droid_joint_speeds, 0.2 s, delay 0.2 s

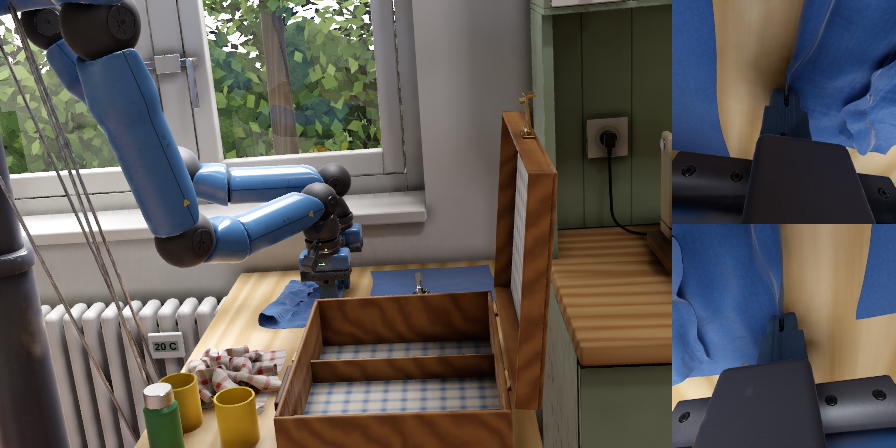R joints -22 8 84 0 -92 -36, 460 -66 13, 1 0 -100, 84 -54 1, 2. L joints -18 25 61 0 -85 -105, 554 63 13, 1 0 -100, -84 54 -1, 2. Torso joints 770. Base. Camera -185 -1514 659, 41 87 -28, 89 -45 -10

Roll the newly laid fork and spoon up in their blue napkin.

[-0.01, -0.01, 0.02, 0.00, 0.00, 0.01, 0.95, 0.00, -0.02, 0.03, 0.00, -0.01, 0.00, 0.96, 0.000, 0.000, 0.000, 0.00]
